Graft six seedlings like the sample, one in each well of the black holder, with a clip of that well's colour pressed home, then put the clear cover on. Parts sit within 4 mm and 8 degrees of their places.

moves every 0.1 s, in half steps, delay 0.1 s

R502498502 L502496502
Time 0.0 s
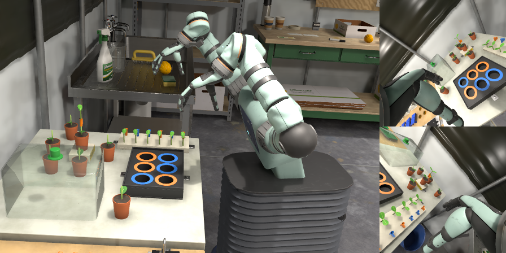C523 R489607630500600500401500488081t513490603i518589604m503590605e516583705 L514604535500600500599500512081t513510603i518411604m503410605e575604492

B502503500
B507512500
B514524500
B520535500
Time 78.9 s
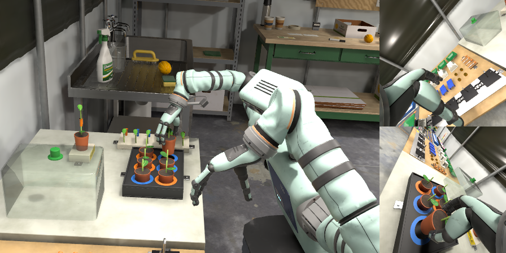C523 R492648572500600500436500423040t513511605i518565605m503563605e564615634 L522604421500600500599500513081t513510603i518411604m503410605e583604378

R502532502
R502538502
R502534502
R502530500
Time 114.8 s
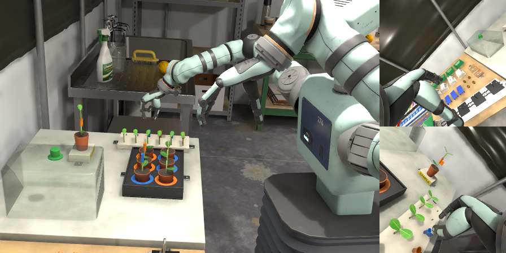C523 R473649618500600499400500500009t512524604i513555605m505537562e565581636 L522565421500600500599500512081t513510603i518411604m503410605e592559380

R503514508
hold
hold
hold
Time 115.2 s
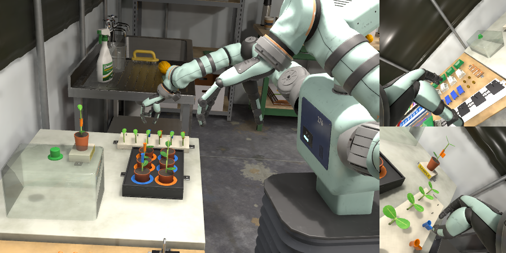C523 R473653621500600500400500499009t512524604i513555605m505537562e564583636 L522565421500600500599500512081t513510603i518411604m503410605e592559380

hold
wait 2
R500512498
R500528498
R502530498
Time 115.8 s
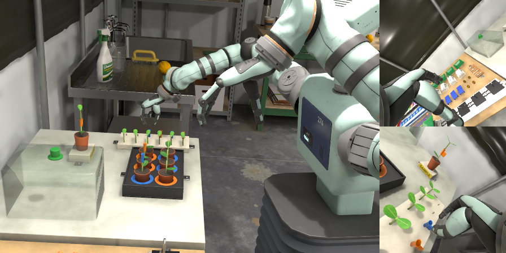C523 R473656621500600500400500500009t512524604i513555605m505537562e564583636 L522565421500600500599500512081t513510603i518411604m503410605e592559380

R502526498
R502522498
R502518498
R502510500
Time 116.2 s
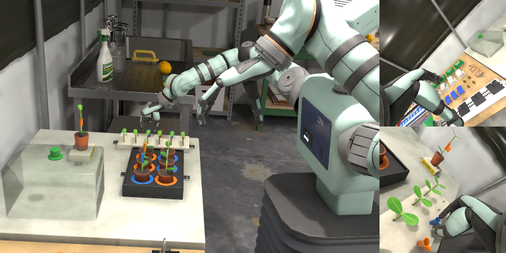C523 R473662621500600500400500500009t512524604i513555605m505537562e562587636 L522565421500600500599500512081t513510603i518411604m503410605e592559380

hold
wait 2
Rt500505500i500496500
R502496498
Ri500495500
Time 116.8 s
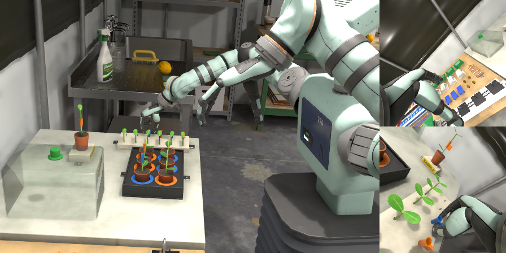C523 R473663621500600500400500500008t513524604i513554605m505537562e562588635 L522565421500600500599500512081t513510603i518411604m503410605e592559380

Rt500504500i501495500
Rt500504500i501495500
Rt500504500i501495500
Rt500504500i500495500
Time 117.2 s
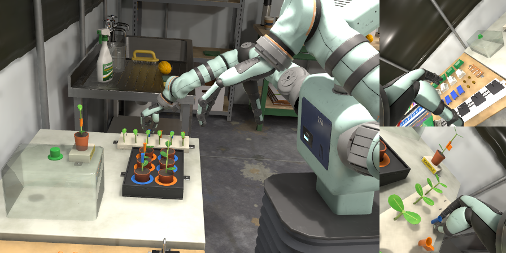C523 R473663621500600500400500500000t513530604i514548605m505537562e562588635 L522565421500600500599500512081t513510603i518411604m503410605e592559380

Rt500500499
Rt501504499i501496498m500500499
Rm500500497
Rt501506499i501496499
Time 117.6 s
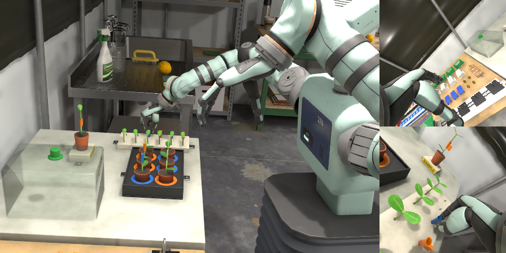C523 R473663621500600500400500500000t512531604i514546606m505537562e562588635 L522565421500600500599500512081t513510603i518411604m503410605e592559380

Ri500496499m500500497
Rm500500498
Rt500504499
hold
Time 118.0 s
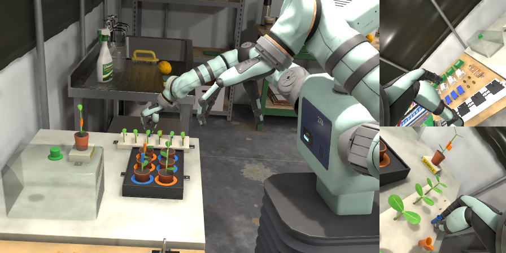C523 R473663621500600500400500500000t513532604i514545606m505537559e562588635 L522565421500600500599500512081t513510603i518411604m503410605e592559380

R502488500
R502474500
R503456492
R506438482
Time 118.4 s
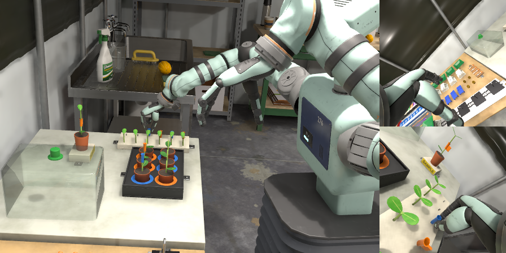C523 R473661621500600500400500500000t512532605i514545606m505537558e562587636 L522565421500600500599500512081t513510603i518411604m503410605e592559380

R514434463500502500500
R523440436
R527454416500502500500
R527468408
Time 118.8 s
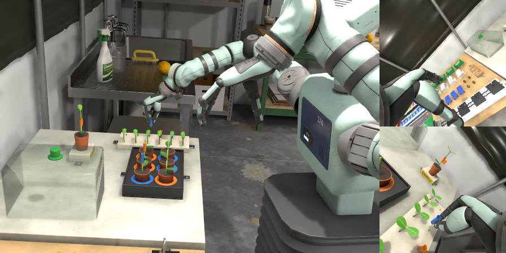C523 R476648612500600500400500500000t512532605i514545606m505537558e565580636 L522565421500600500599500512081t513510603i518411604m503410605e592559380

R530476406498502500500t501505498i501495498m500500499
R530480404498502498500t501506498i501494498e477500492
R530482404500502498500i501493498m500500498
R530482404500502500500t501507498i501492497m500500498
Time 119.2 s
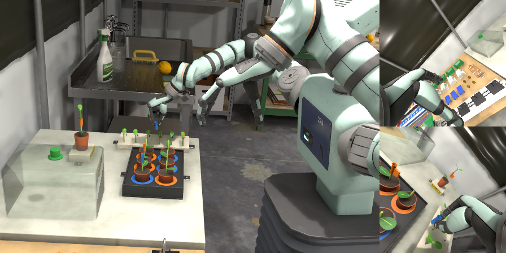C523 R482643592500600500400500502000t513533604i514545606m505537557e563579635 L522565421500600500599500512081t513510603i518411604m503410605e592559380

R532482405498502500500m500500498
R530480404498502500500m500500498
R529484408500502500500i501493498
R527490416500502500500
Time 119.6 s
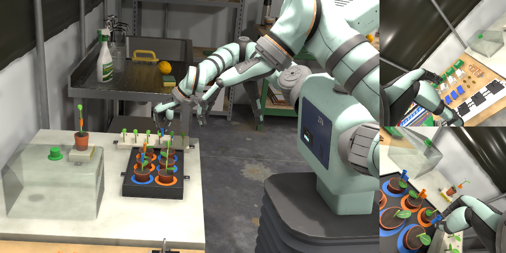C523 R488639570500600500400500504000t513533604i514544605m505537555e553583631 L522565421500600500599500512081t513510603i518411604m503410605e592559380

R521500434
R514510461
R510510483t501506498i501494497
Rt501505499i501494498
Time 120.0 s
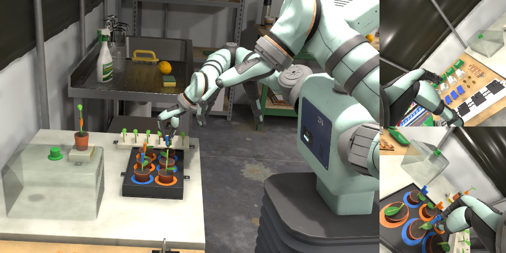C523 R492639556500600500400500505000t513533604i514545606m505537554e543588625 L522565421500600500599500512081t513510603i518411604m503410605e592559380

R502500500t501504499i501496499m500500501
Rm500500502
Ri501495498
Rt500504499m500500502
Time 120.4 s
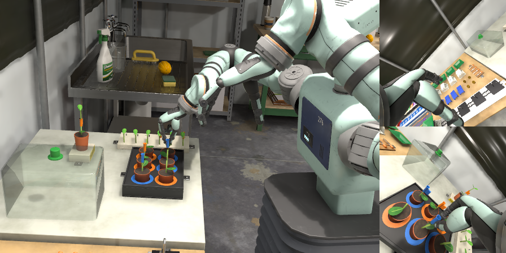C523 R492640555500600500400500505000t513532605i514545606m505537555e542588624 L522565421500600500599500512081t513510603i518411604m503410605e592559380

hold
hold
hold
hold
